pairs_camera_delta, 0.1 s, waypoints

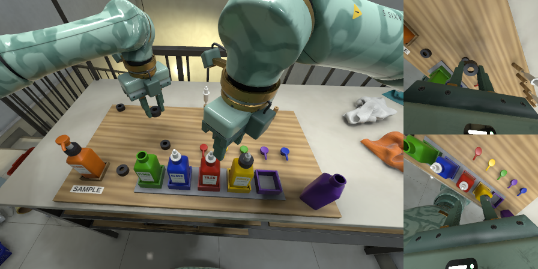R 51 21 313, -5 60 80, 71 -54 45, 43. L -137 -72 473, 0 63 78, 77 -50 40, 31. Base. Head 2 50. Camera 464, 0 -64 -77

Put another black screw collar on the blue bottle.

R: position x=+109 y=+18 z=-3 rotation rx=+0.5 ry=-16.7 rz=-18.8 grip=+4 | L: position x=+42 y=+33 z=-94 rotation rx=-0.9 ry=-26.4 rz=-32.2 grip=-10 | base forward=+0 left=+0 turn_left=+0.0 | head pan=-0.2 tilt=-0.1
